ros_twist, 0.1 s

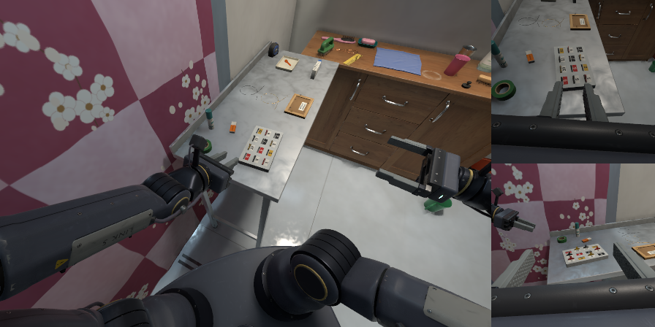R 209 -434 243, 79 60 -7, 60 -80 -1, 110. L 372 -86 178, 57 -66 -48, -77 -64 -4, 28. Camera 40 -25 615, 56 -18 -81, -31 -95 0

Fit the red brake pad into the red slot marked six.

right_twist: {linear: {x: 0.000, y: 0.000, z: 0.000}, angular: {x: 0.00, y: 0.00, z: 0.00}}
right_gripper: {position: 0.110}
left_twist: {linear: {x: 0.009, y: -0.053, z: -0.022}, angular: {x: 0.08, y: 0.10, z: 0.05}}
left_gripper: {position: 0.028}
